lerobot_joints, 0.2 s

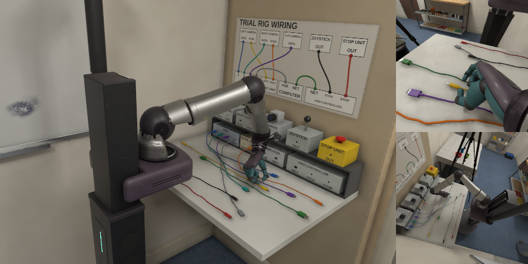R joints 19 74 32 72 130 -93 39, 494 -117 21, -1 -51 -86, -100 2 0, 11, tips 17 28 106, 17 66 108, 6 43 74, -10 40 66, -21 39 60. Torso joints 723. Base. Camera -447 -806 683, 60 71 -36, 77 -64 4
{"j1.pos": 18.6, "j2.pos": 74.0, "j3.pos": 31.6, "j4.pos": 71.9, "j5.pos": 129.7, "j6.pos": -92.7, "j7.pos": 38.8, "grip.pos": 12, "thumb_x.pos": 17.4, "thumb_y.pos": 28.1, "thumb_z.pos": 106.3, "index_x.pos": 17.3, "index_y.pos": 65.9, "index_z.pos": 108.0, "middle_x.pos": 5.9, "middle_y.pos": 43.2, "middle_z.pos": 73.7, "ring_x.pos": -9.7, "ring_y.pos": 40.0, "ring_z.pos": 66.0, "little_x.pos": -21.3, "little_y.pos": 38.7, "little_z.pos": 59.8, "t1.pos": 722.7, "forward.pos": 0.0, "left.pos": 0.0, "turn_left.pos": 0.0}

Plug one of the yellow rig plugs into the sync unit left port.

{"j1.pos": 19.5, "j2.pos": 75.8, "j3.pos": 30.6, "j4.pos": 70.7, "j5.pos": 128.6, "j6.pos": -91.4, "j7.pos": 37.8, "grip.pos": 12, "thumb_x.pos": 17.4, "thumb_y.pos": 28.0, "thumb_z.pos": 106.3, "index_x.pos": 17.1, "index_y.pos": 65.6, "index_z.pos": 107.9, "middle_x.pos": 5.8, "middle_y.pos": 43.4, "middle_z.pos": 74.1, "ring_x.pos": -9.7, "ring_y.pos": 39.9, "ring_z.pos": 66.0, "little_x.pos": -21.1, "little_y.pos": 38.6, "little_z.pos": 59.8, "t1.pos": 722.7, "forward.pos": 0.0, "left.pos": 0.0, "turn_left.pos": 0.0}
